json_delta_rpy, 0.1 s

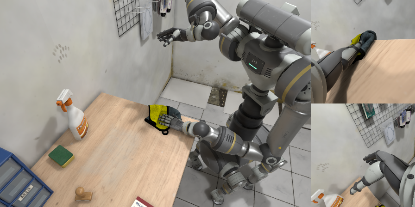R 488 -238 1271, 92 -10 -38, -14 -99 -6, 81, tips 13 -10 103, 18 89 104, 3 90 105, -11 90 102, -24 88 86. L 493 -81 840, 19 -35 -92, -47 79 -39, 27, tips 53 -85 62, 23 -120 81, 5 -129 86, -14 -121 82, -34 -104 71. Camera 804 466 1653, -26 -66 -71, -92 38 -1

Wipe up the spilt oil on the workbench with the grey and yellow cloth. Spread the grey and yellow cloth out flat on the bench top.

{"left": {"position": {"x": 2.0, "y": 14.4, "z": 0.0}, "grip": 0.33, "thumb": {"thumb_x": -1.5, "thumb_y": -0.6, "thumb_z": -0.1}, "index": {"index_x": -0.2, "index_y": 0.9, "index_z": 1.1}}}
